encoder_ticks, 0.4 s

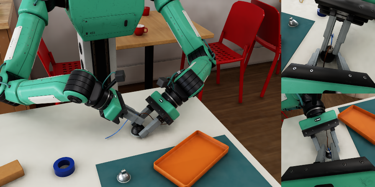R joints 43 28 -37 92 -98 75 -44, 648 -76 903, 12 76 -64, 99 -15 0, 16. L joints 46 14 -46 81 -100 64 -48, 648 -74 865, 5 -83 -56, -100 -5 -1, 49. Torso joints 607. Camera 1302 -341 1415, -79 33 -52, 38 92 0
2539,2364,1632,3094,929,2897,1548,16,2567,2208,1522,2971,914,2782,1497,49,607

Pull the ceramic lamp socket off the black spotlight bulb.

2552,2366,1635,3103,935,2905,1562,0,2565,2208,1519,2969,911,2781,1496,41,607
